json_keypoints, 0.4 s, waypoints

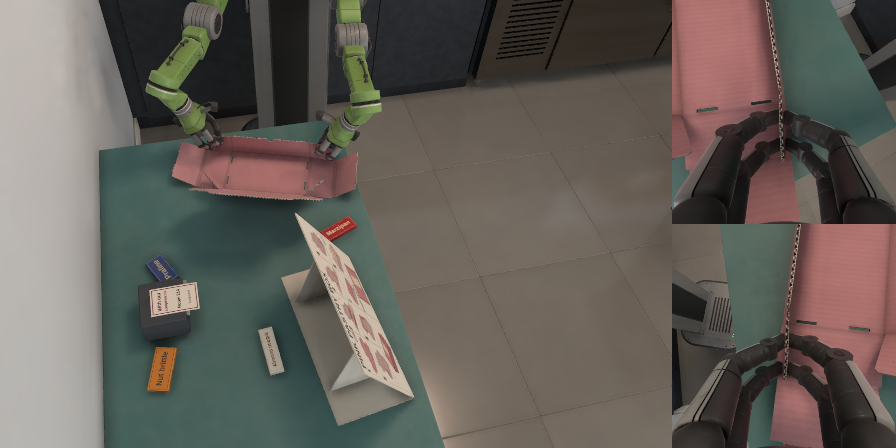R 504 -156 50, -10 43 -90, 99 16 -4, 0, tips 19 -1 144, 18 9 146, -18 5 145, -18 -7 146. L 501 174 49, -11 -43 -90, -99 16 4, 0, tips 19 3 144, 18 -9 146, -18 -6 146, -18 6 146. Base. Camera 1804 252 1428, -60 -1 -80, -8 100 4
{"right": {"points": [516.3, -207.5, 157.3, 494.0, -157.1, 50.2, 513.8, -153.9, 49.5], "thumb": [19.4, -1.1, 144.0], "index": [18.4, 8.6, 145.7], "middle": [-18.4, 5.4, 145.3], "ring": [-18.4, -6.8, 146.3]}, "left": {"points": [514.2, 225.3, 156.5, 491.6, 175.2, 49.3, 511.3, 172.0, 48.5], "thumb": [18.6, 2.8, 143.5], "index": [18.4, -8.6, 146.1], "middle": [-18.4, -5.8, 145.7], "ring": [-18.4, 6.5, 145.9]}, "base": [0.0, 0.0, 0.000]}

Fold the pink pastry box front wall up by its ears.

{"right": {"points": [536.2, -167.9, 168.9, 512.1, -146.8, 52.9, 526.6, -133.0, 54.1], "thumb": [18.2, 15.0, 134.6], "index": [18.4, -17.2, 131.4], "middle": [-18.4, -24.2, 124.8], "ring": [-18.4, 22.2, 127.3]}, "left": {"points": [534.3, 185.8, 169.4, 509.9, 165.2, 53.3, 524.4, 151.5, 54.4], "thumb": [18.2, -13.6, 135.0], "index": [18.4, 15.7, 133.6], "middle": [-18.4, 24.5, 124.3], "ring": [-18.4, -22.5, 127.9]}, "base": [0.1, 0.0, 0.000]}
